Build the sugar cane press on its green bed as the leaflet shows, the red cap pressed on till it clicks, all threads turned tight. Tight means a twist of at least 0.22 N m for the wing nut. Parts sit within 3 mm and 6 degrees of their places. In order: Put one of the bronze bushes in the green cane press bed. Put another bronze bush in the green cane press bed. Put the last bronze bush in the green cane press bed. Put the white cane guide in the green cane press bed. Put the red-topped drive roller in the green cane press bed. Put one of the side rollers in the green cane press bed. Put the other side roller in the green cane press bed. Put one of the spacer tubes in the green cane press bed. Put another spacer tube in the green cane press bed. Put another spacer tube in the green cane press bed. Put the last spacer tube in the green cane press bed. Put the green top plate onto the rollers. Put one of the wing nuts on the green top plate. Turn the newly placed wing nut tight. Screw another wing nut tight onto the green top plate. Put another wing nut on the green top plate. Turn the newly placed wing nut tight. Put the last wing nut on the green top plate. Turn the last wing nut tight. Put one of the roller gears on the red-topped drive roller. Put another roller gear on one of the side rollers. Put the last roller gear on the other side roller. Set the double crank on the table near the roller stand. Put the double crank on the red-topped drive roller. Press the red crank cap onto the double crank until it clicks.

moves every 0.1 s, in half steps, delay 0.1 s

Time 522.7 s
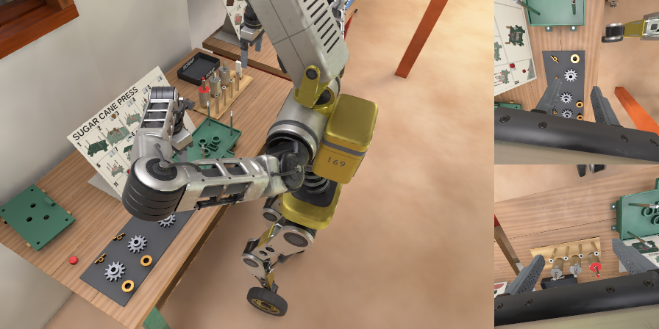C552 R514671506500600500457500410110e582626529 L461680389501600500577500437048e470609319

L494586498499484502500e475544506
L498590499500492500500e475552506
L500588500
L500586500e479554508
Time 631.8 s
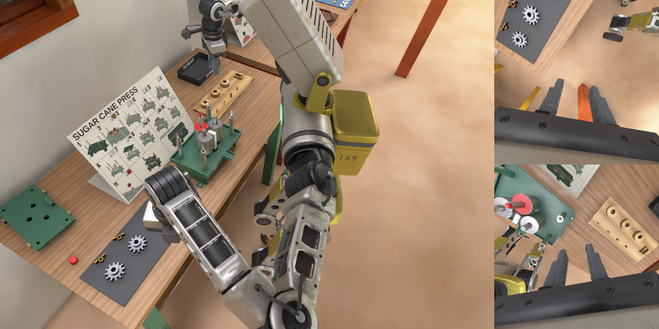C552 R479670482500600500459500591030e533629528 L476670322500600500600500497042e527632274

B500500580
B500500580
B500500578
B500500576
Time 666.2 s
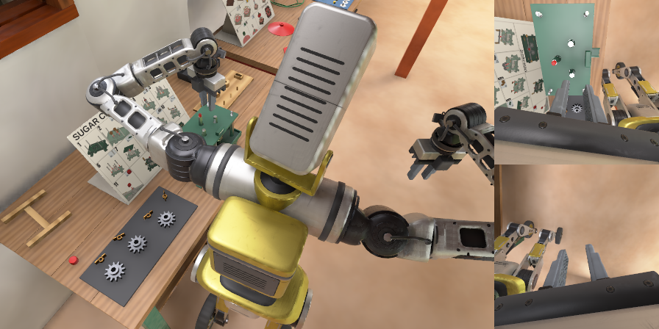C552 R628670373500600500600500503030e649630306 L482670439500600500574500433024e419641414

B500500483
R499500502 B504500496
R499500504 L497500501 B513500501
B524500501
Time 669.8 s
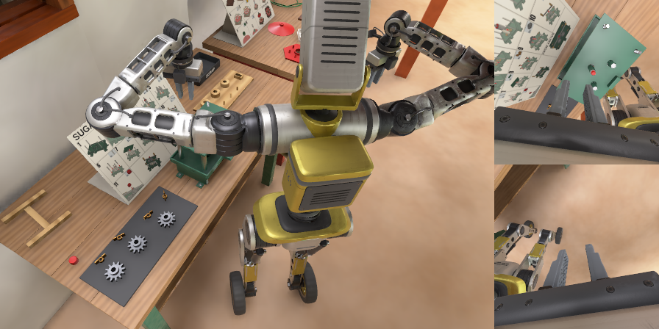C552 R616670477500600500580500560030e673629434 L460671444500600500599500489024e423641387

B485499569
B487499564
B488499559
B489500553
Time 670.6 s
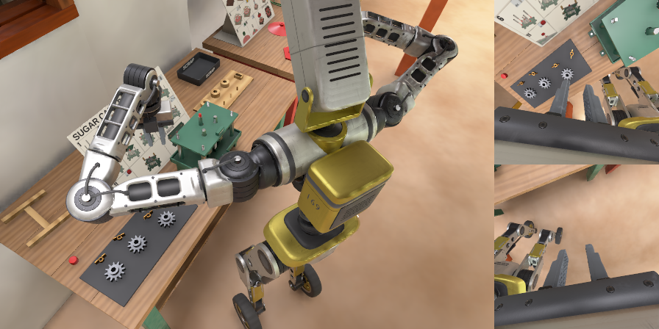C552 R582670482500600500553499585030e650629462 L447670396500600500597500525024e433641331

B498500511
R502500501 L501500503
L501500503
hold
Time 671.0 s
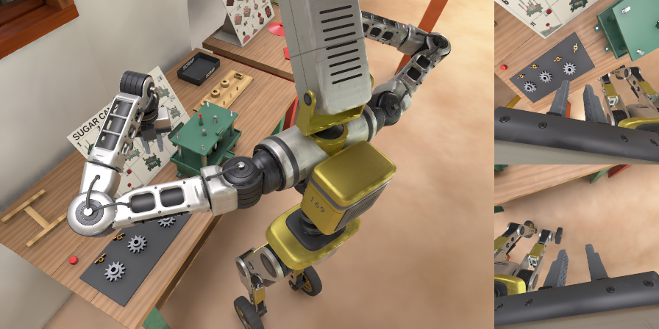C552 R579670482500600500550500587030e647629465 L447671391500600500596500529024e435641325

hold
L492518493500492500500
L485540487500484500500
L478560478500474500500
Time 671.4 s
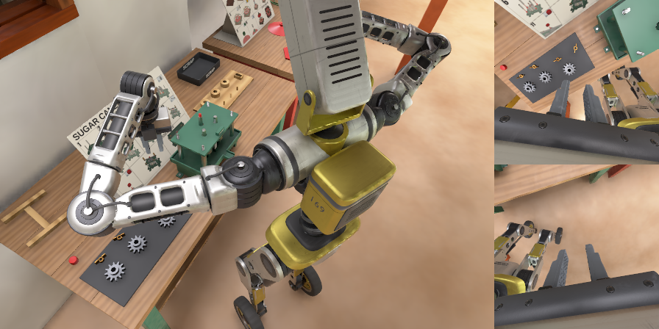C552 R579670482500600500550500587030e647630465 L446672391500600500595500531024e436642324

L469576473500466500526
L465584472500464500500
L466586470500462500500
L466586470502462501500
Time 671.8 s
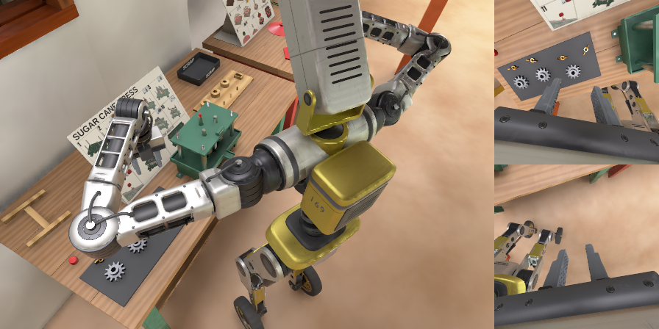C552 R579670482500600500550500587030e647630465 L440688386500600500585500552050e439643315

L468586470502464501500
L473590474500468500500
L479592481500476500500
L487590489500486500500
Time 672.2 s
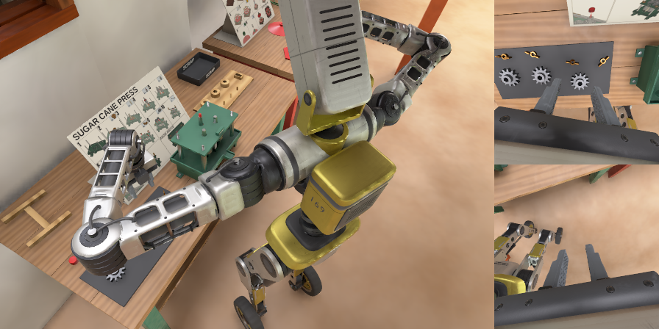C552 R579670482500600500550500587030e647630465 L433708379500600500568500573050e443643309

L495586496
L500578500
L499566502
L500548500
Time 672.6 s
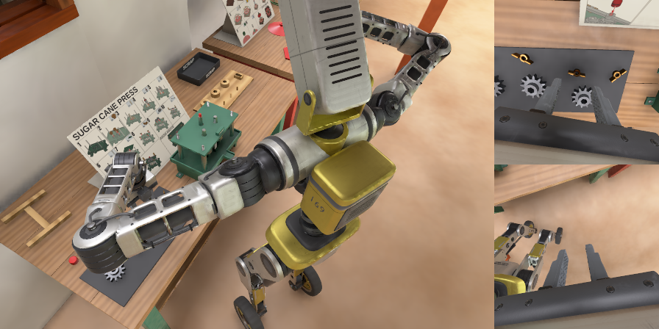C552 R579670482500600500550500587030e647630465 L431727378500600500563500577050e441646312

L500532500
L500514500
hold
hold
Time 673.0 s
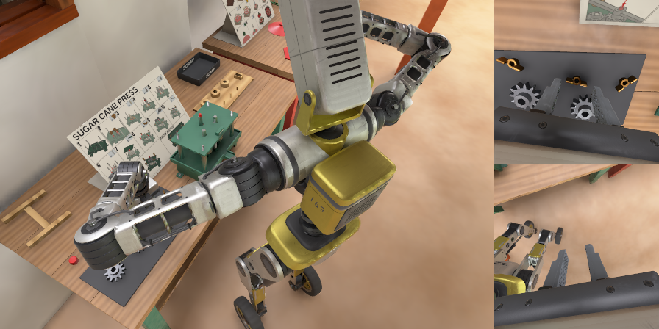C552 R579670482500600500550500587030e647630465 L431735378500600500563500577050e440648314

hold
L499516502
L499530502502502501500
L500532500
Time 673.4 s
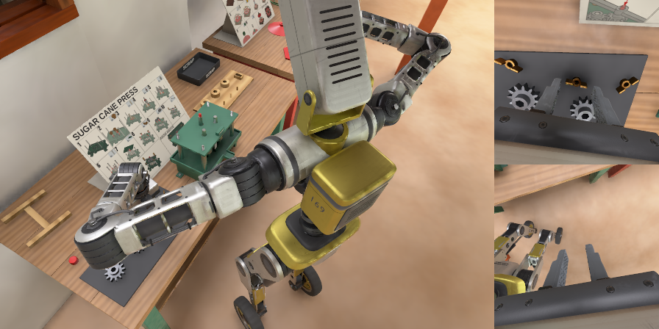C552 R579670482500600500550500587030e647630465 L431737378500600500564500577050e440649314

L501524498
L500512500
hold
hold
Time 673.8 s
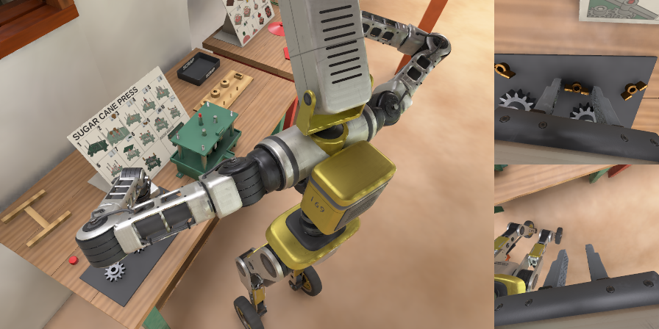C552 R579670482500600500550500587030e647630465 L431741378500600501564500577050e440651315

L500500500499500502460
L500500500499500502460
L500500500500500500460
L500500500501500498490
L500496500500500500490
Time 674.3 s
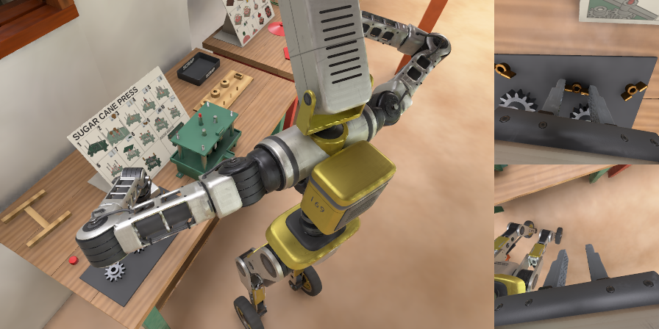C552 R579670482500600500550500587030e647630465 L431741378499600500564500577037e439651316

L501480503500500500490
L504458508
L511440525
L520428542
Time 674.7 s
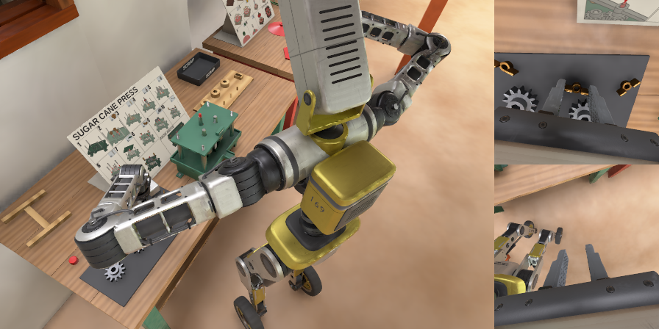C552 R579670482500600500550500587030e647630465 L432736379500600501564500577037e440649314

L524424556
L526422561e483502539
L530424562e481498546
L530424562e481502557
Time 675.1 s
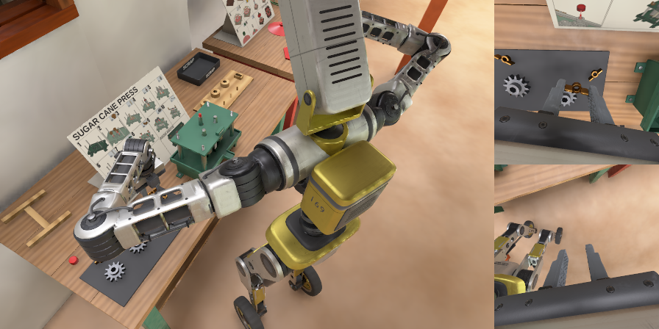C552 R579670482500600500550500587030e647629465 L437720390500600501564500577037e438649319

L530426564498502499500
L529426566
L530430569
L533438572
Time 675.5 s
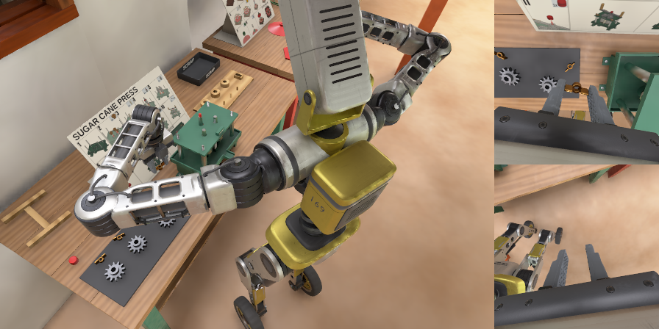C552 R579670482500600501550499587030e647629465 L443703404500600500565500576037e434650333

L534452576
L534464576
L531478567
L524490554
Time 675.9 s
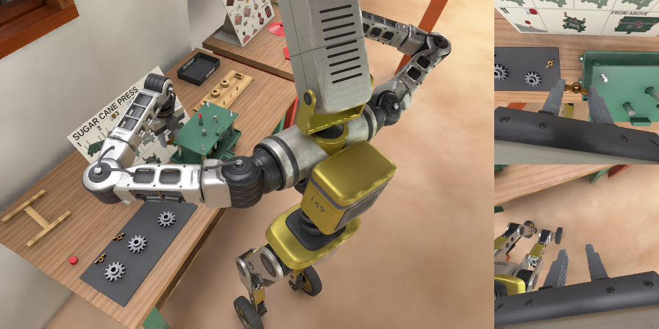C552 R579670482500600500550499587030e647629465 L451692421500600499565501576037e432649352

L516504535
L508510520
L504508508
L499504502
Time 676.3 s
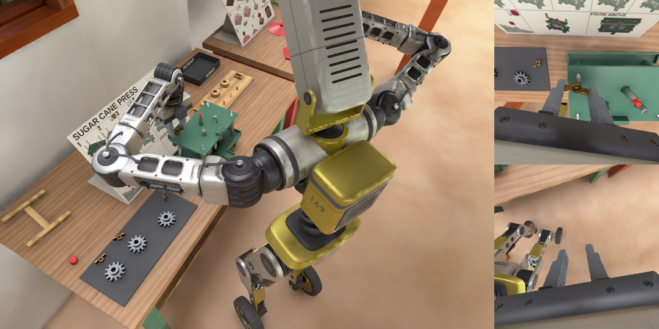C552 R579670482500600500550500587030e647629465 L455692429500600500565501576037e434650362

hold
hold
hold
L497502501
L494506504
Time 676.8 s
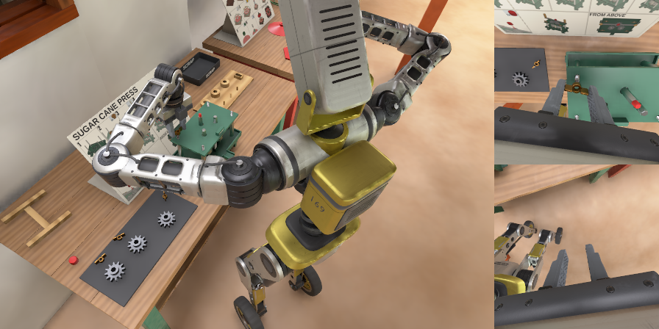C552 R579670482500600500550500587030e647629465 L455692430500600500565500576037e434650362

L494508504
L497508503
L499508502
L500510500
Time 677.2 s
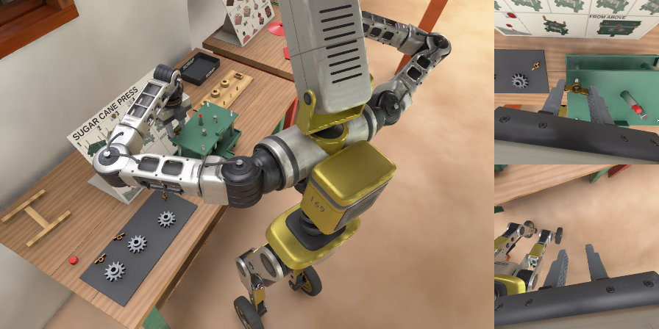C552 R579670482500600500550500587030e647629465 L454694430500600500565500576037e434651362

L500510500
L500510500
L500510500
L498510499
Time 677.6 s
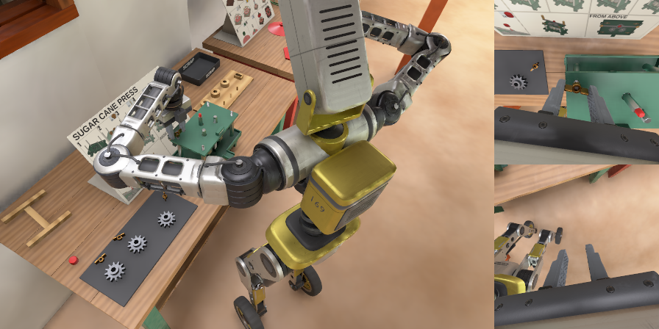C552 R579670482500600500550500587030e647629465 L454696430500600500565500576037e434651362

L498508499
L500508500
L500510500
hold
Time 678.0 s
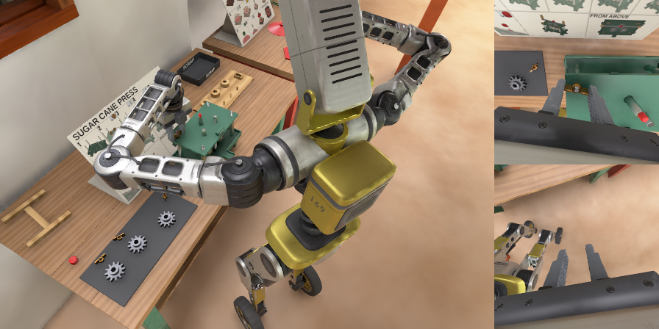C552 R579670482500600500550500587030e648629465 L453698430500600500565500576037e434652362

L500500500
hold
hold
hold
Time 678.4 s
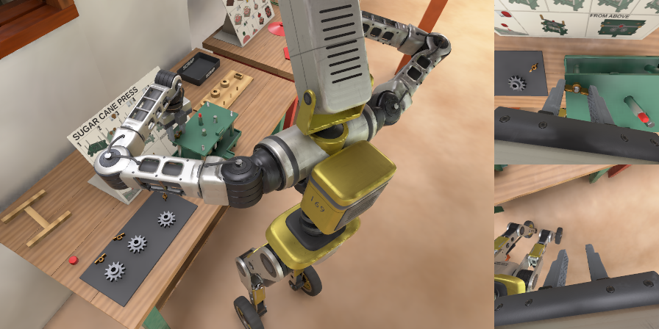C552 R579670482500600500550500587030e647629465 L453698430500600500565500576037e434652362

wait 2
L500500500500546500500
L500500500500592500500
L500500500500606500500
L500500500500600500510
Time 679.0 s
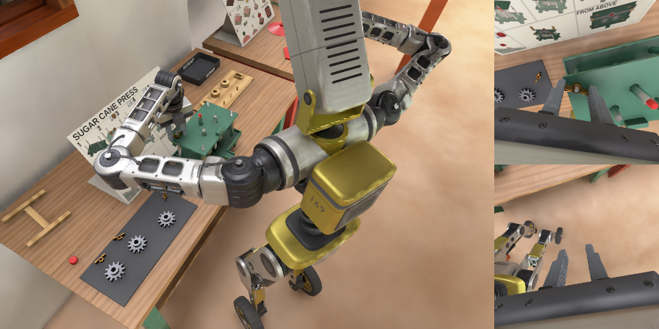C552 R579670482500600500550500587030e647629465 L454698430500600500587500550037e434652362

L500500500500562500509
L500500500500522500500
hold
L497500497
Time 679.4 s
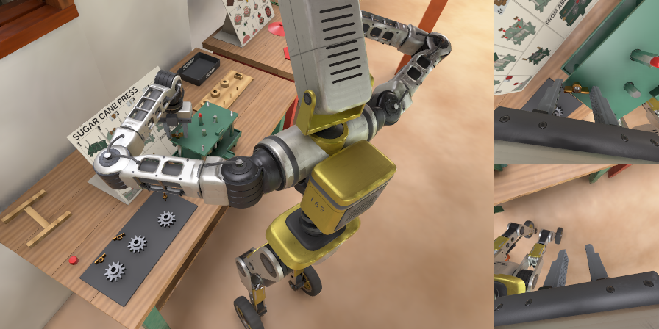C552 R579670482500600500550500587030e647629465 L454698430500600500600500504046e434652362

L483496480
L472492464
L460492468
L446492485
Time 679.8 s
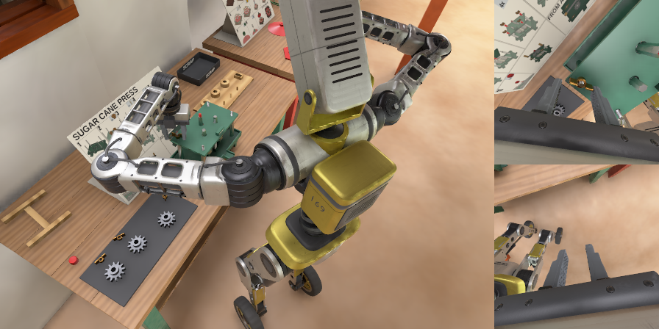C552 R579670482500600500550500587030e648629465 L452698427501600500600499503048e433651357

L452496512
L467500531
L486500544
L502500547
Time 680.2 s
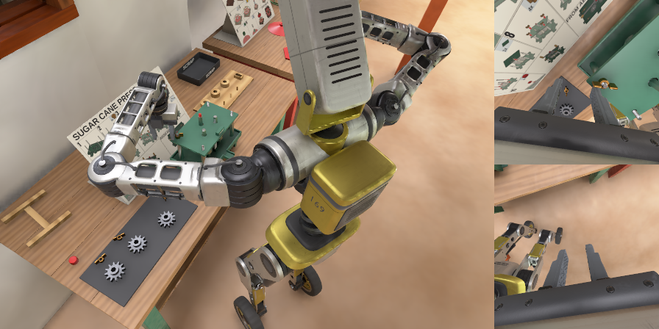C552 R579670482500600501550500587030e647629465 L443697428500600500600500504046e433651357

L516500541
L531500527
L539500502
L537500483
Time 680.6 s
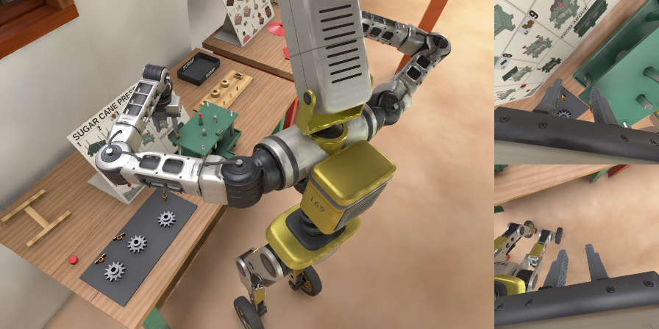C552 R579670482500600500550500587030e647629465 L445697435500600500600500504045e434651365

L526500464
L511500453
L493502451
L476502463
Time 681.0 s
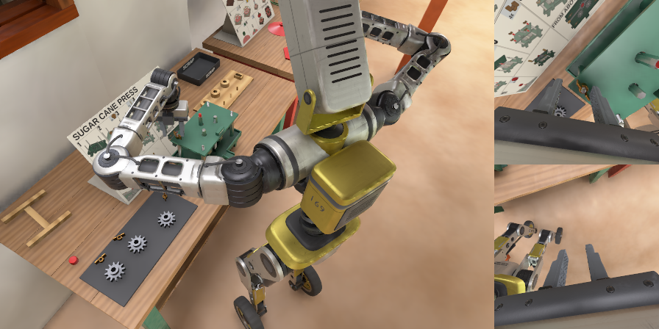C552 R579670482500600500550500587030e648629465 L451697429499600500600501504046e433651360

L464502486
L462500507
L466500527
L479500544
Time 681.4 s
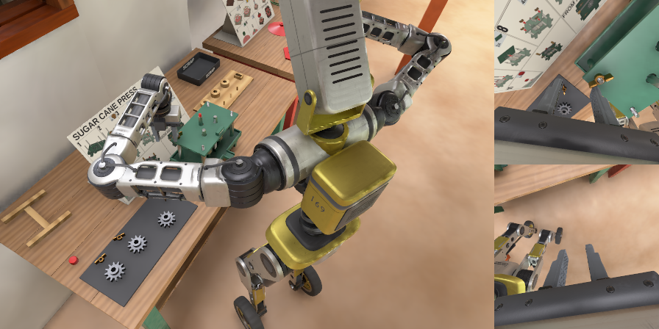C552 R579670482500600500550500587030e648629465 L445697425500600500600500504046e433651355

L499500548
L517500544
L532500525
L538500506e501496509
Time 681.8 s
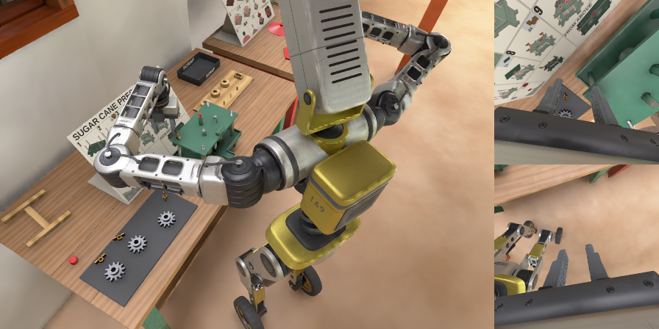C552 R579670482500600500550500587030e647629465 L444697434500600500600500504045e434652364

L537500485
L530500466
L511500453
L493502451
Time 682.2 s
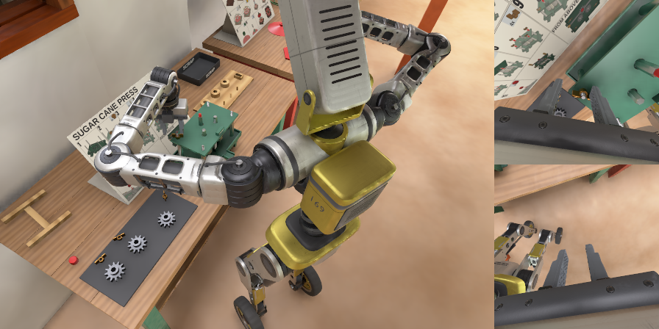C552 R579670482500600500550500587030e647630465 L451697432499600501600501504045e434651362

L476500465
L466500483
L463500505
L465500524
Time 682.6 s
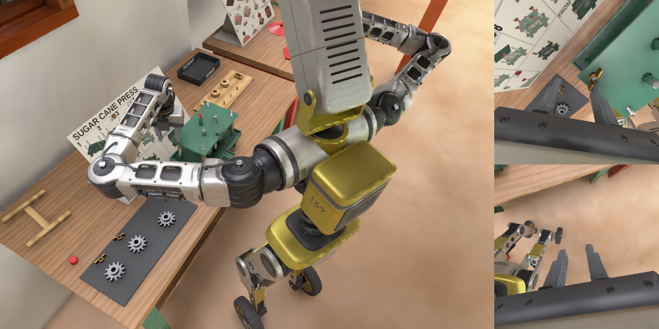C552 R579670482500600500550500587030e648630465 L447697425500600500600500504046e433651354

L478500541
L495502549
L515500545
L530500531
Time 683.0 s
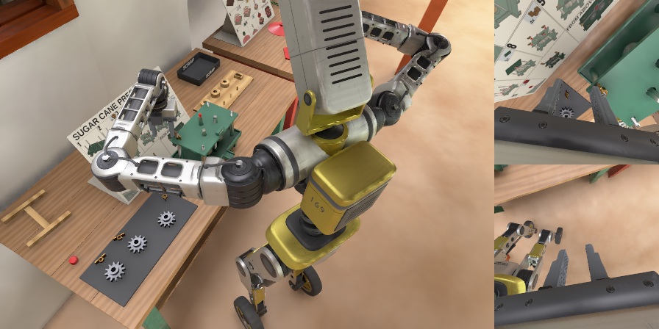C552 R579670482500600501550499587030e647630465 L442697432500600500600500504046e434651361

L538500506
L538500485
L530500468
L514500456
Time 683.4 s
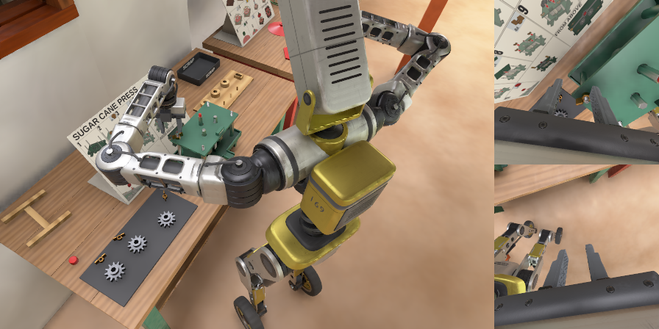C552 R579670482500600500550500587030e647630465 L449697434499600500600501504045e434652364

L494502454
L478502459
L467500479
L461500502
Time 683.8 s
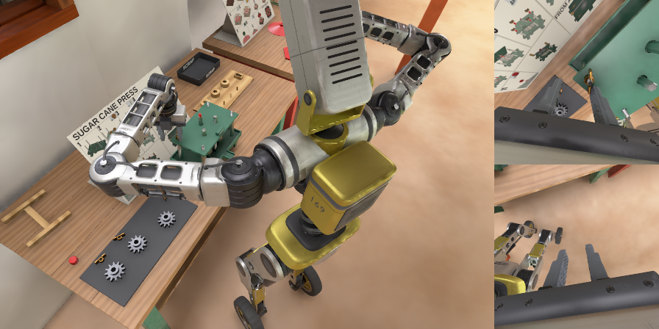C552 R579670482500600500550500587030e647630465 L449697425500600501600500504046e433652355

L465500524
L476500541
L495500547
L510500547
